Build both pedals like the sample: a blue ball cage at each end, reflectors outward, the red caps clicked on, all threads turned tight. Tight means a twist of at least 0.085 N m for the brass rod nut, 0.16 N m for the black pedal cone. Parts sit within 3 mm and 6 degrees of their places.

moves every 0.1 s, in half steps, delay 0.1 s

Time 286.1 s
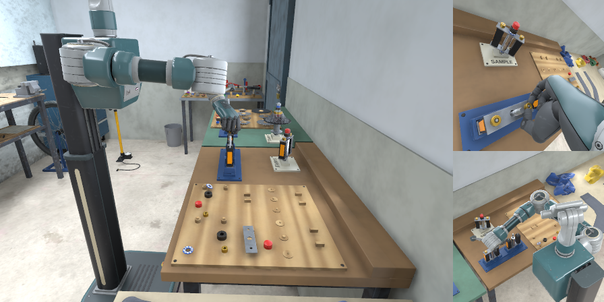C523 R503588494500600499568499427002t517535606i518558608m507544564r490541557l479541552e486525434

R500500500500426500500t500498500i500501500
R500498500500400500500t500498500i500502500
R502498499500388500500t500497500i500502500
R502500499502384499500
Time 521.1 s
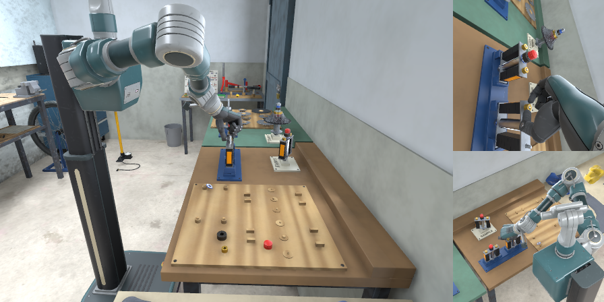C523 R504588474529594480558500581005t518533606i518561608m506543574r490540565l479539559e474501392

R499502503501558502500t500499500i501495500
R499500503498596501500t501501498i501497498m500500499l500500499e540524583
R499502503498618501500t501507496i501493496m500500497r500500497l500500498
R499500503497624499500t502512494i502491494l501500497e538536606
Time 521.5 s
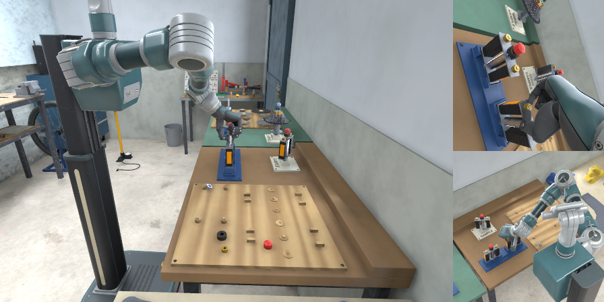C523 R504588474515594469589500545003t518533606i519558608m506543573r490540566l479539559e479504401

R496500502497624499500m500500497r500500497
R495498503497622499500i502490495m500500497r500500497l501501497e520542586
R495500503498622501500t501511495m500500497e511508581
R495500504498616501500m500500497r500500497l500500498e504480575
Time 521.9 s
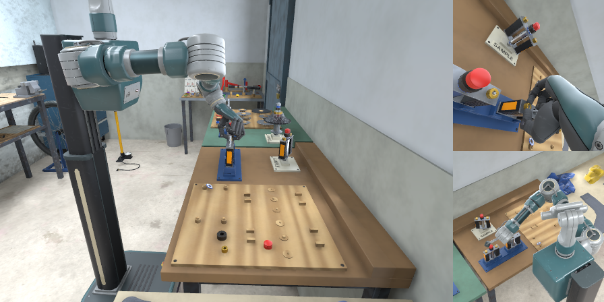C523 R503588473487594468592499461001t518535606i520558607m506543569r490540561l479539556e485512420

R497500503498576501500m500500497r500501497l500500498e500478548
hold
Ri501489494m500500497r500501498l500501498
R497500503500500500500
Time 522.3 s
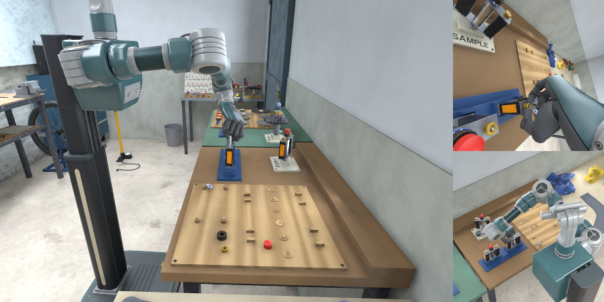C523 R502588474475594477566499425001t518535606i520558608m506543566r490540558l479540553e485509430

hold
Rm500501499r500501499l500501499
R499500503500498500500t501508496i501492495
R498500501500484500500t500503499i500497499
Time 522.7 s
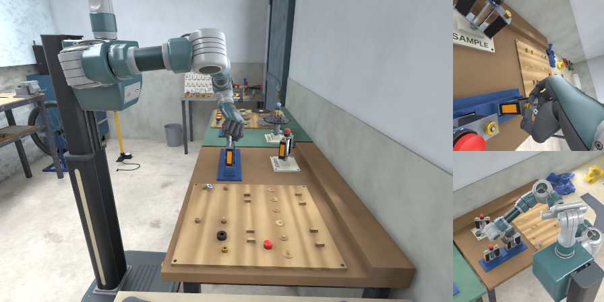C523 R502588474475594476566499425001t518535606i519558608m506544564r490541557l478541552e485509430

R498498501500464500500t500499500i500501500m500499501r500499501l500499501
R498500501500432500500t500498500
R498500501500404500500t500498501i500502500e491460462
R498498501500388500500t500497501i500502500
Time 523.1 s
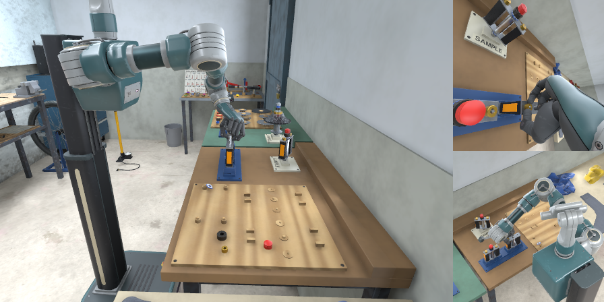C523 R503588474484594469588499452003t518533606i519560608m506543564r490540558l478540552e485506428

R498498501501384502500t500498500i500502500e487502405
R498500501503386501500t500499499e481524379
R499500498502386499500t500501499i500501500m500500503r500500502l501500502
R498500501502384499500i499501500m500500506l500500503e459482391
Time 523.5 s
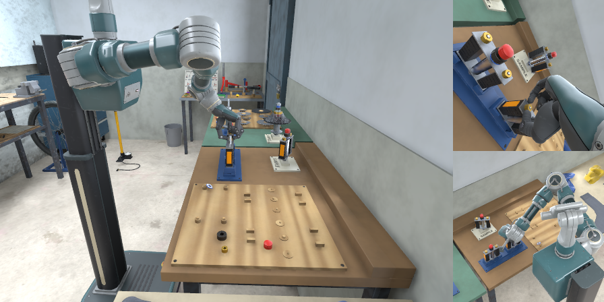C523 R504588474511594467595501532007t518531606i519562608m506543565r490540558l478540553e482504411

R497498503502392499500m500500506r500501504l500500503
R496498502502430499500t500500501m500500505r500500504l500500503
Rm500500504
Rr500500502
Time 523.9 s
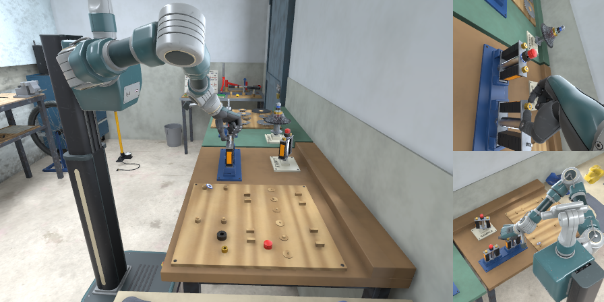C523 R504588474528594479558501581006t518532606i518563608m506543572r490541563l478540557e475501393

R502500504r500500502l501500502
Rm500501501r500500502
Rr500500502
Rl500499501
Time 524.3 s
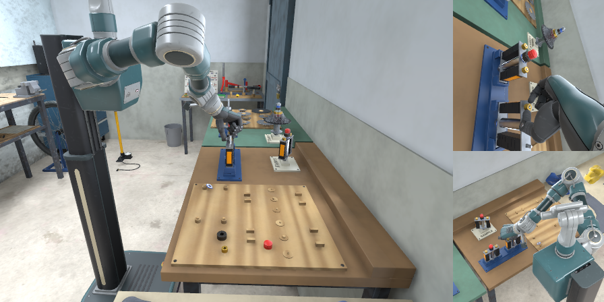C523 R504588474528594479559500581007t518532607i518563608m506543574r490540565l479540559e474501392

R498500501
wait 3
R499498503500504500500t500505500i501495500
R499498503500516500500e507500515
R497500503500556500500i501495500
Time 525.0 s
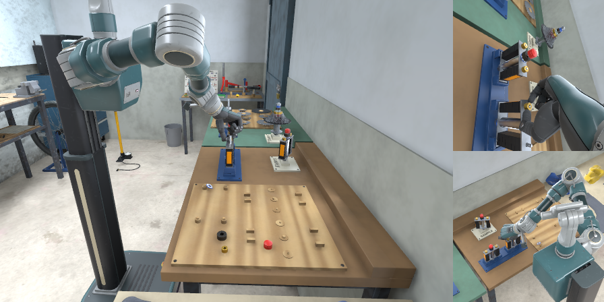C523 R504588474528594479559500580005t518533607i518562608m506544574r490540566l478539560e474501392

R497500503500596500500t500500498i500498498e540526581
R497502503498618501500t501504496i501494496m500500498r500500498l500500498
R499500503497622499500t501509494i501491494m500500497r500500497l501500497e538534606
R496498502497624499500t502511494i502491495m500500497
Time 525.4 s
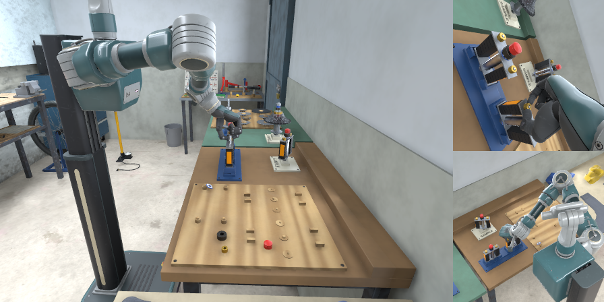C523 R504588473512594468594500535002t517534606i519558607m506544574r490540566l478539559e481505406

R496498502497624499500t502512494i502490495m500500497r500500497l501501497e521546587
R495498503498622501500t502511495m500500497r500500497e511508581
R496498502498614501500m500500497l500500498e505488573
R497498503497574499500m500500497r500500497l500500498
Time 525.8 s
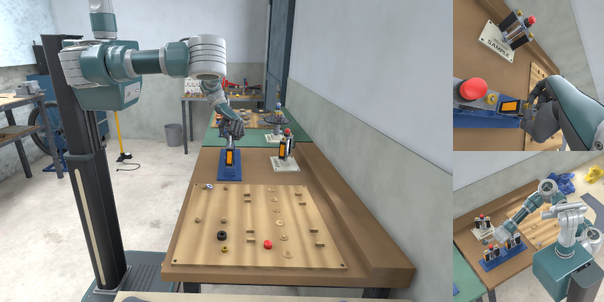C523 R502588473484594470587500451001t518535606i519558607m506544569r490540561l479540555e485511424

R497498503498532501500
Rm500500497r499501497l500501498
R498500501500500500500
Rm500500497l500501498
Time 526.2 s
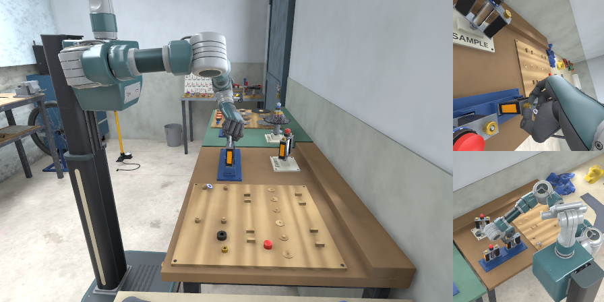C523 R502588474475594476566499425001t518535606i519558608m506544566r490541558l479540553e486511429

Rm500501498r500501498
R499500503500498500500t501508496i501492496r500501499
R499498503500484500500t500503499i500497499m500500501l500500501
R498498501500464500500t500499500i500501500r500499501
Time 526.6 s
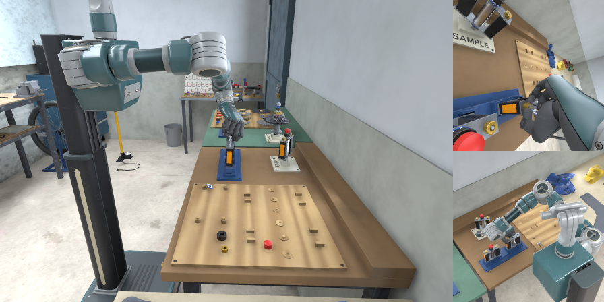C523 R502588474475594476567499426002t518535606i519558608m506545563r490542556l478541551e486511429

R498500501500432500500t500498500e495470476
R498500501500404500500t500498500i500502499
R498498501500388500500t500498501i500502500
R498498501501386502500t500498500i500502500e485484415
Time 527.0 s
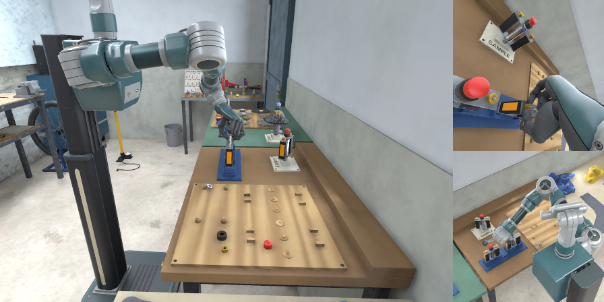C523 R503588474491594466596499471005t518533606i519560608m506544564r490541557l478541552e485506425

R498500501501384502500
R498500501502384499500t500500499i500501500m500499501r500500501l501499501e468482393
R496500502502384499500m500499505r500500504l501499504
R496498502502392499500m500500506e455474408
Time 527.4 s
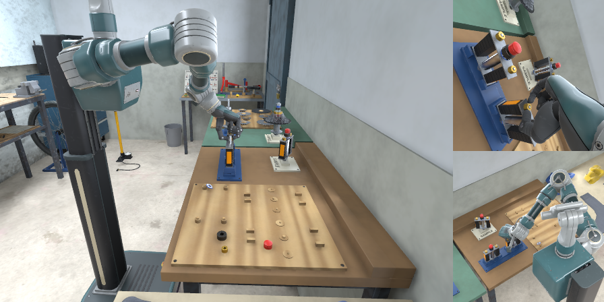C523 R504588474518593469586500551007t518531606i519562608m506544565r490541558l478540553e480501406

R498498501502430499500i499500500m500500506r500498503l500500503
R499498503m500500505r500499503l500500503
Rl500500502
Rr500500502
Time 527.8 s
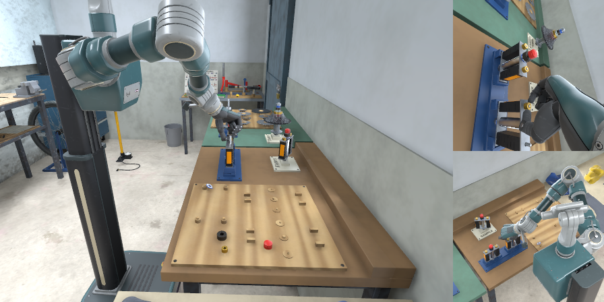C523 R504587474529593479558500582006t518532606i518562608m506543573r490539563l478540558e474497394

Rt499500501r500500502l500500501
hold
R498500501500504500500t500505500i501495500r500501502l501499501
R498500501500508500500t500505500r500501501
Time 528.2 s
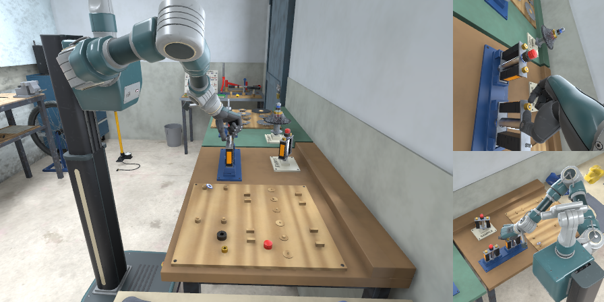C523 R504588474529594480558500581006t517532607i518562608m506543574r490539565l478540559e474498394

R499500503501536502500i500495500
R499500503499578503500t500500499i500498499e532520565
R499502503498610501500t501504496i501494496m500500498r500500498l500500498
R499500503497620499500t502509494i502490494m500500497r500500497e540532605
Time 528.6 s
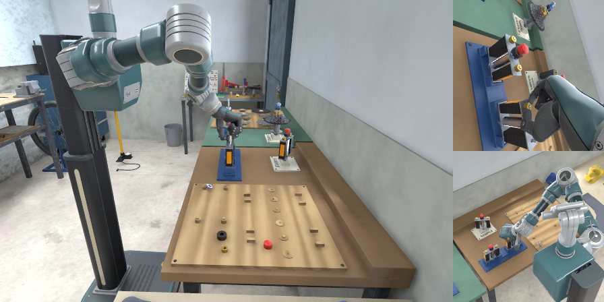C523 R504588473518594471584501554002t517534607i518559608m506543574r490540566l479539559e478500399

R498500501497622499500t502510494m500500497r500500497l501500497
R498498501497624499500t501511495i502490495m500500497r500500497e524542590
R496498502497624499500m500500497r500500497l501501498
R496498502498622501500m500500497r500500497l500500498e509520573
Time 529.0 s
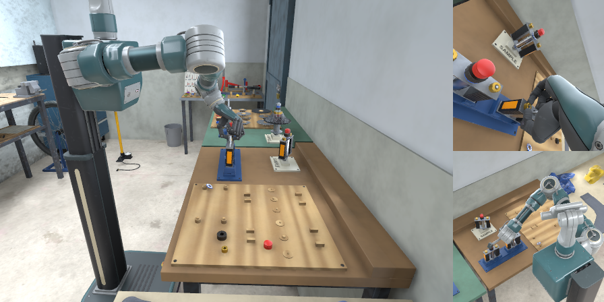C523 R503588473490594467596500470001t517535605i518558608m507543569r490540562l479539556e484508419

R496500502498596501500i502489494m500500497r500500497l500500498e503496554
R499498503499550498500
Rm500500497r500501497l500501498
R498498501500502500500
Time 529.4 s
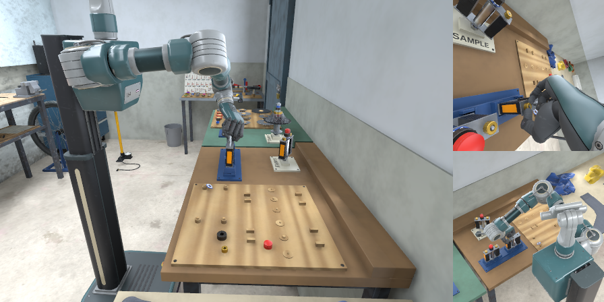C523 R502588474475594476566499425001t517535606i518558608m507543566r491540559l479539554e486510429

hold
Rm500501498r499501499l500501499
hold
hold
R497498503t502510495m500501500r500501499l500501499
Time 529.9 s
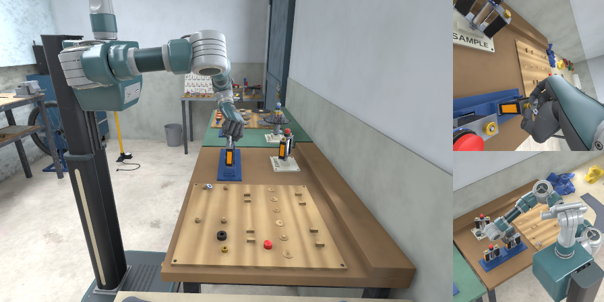C523 R502588473475594476566499425001t517535606i518558608m507544563r490541557l478541552e486510429

hold
hold
hold
R499498503500484500500t501505498i501494497
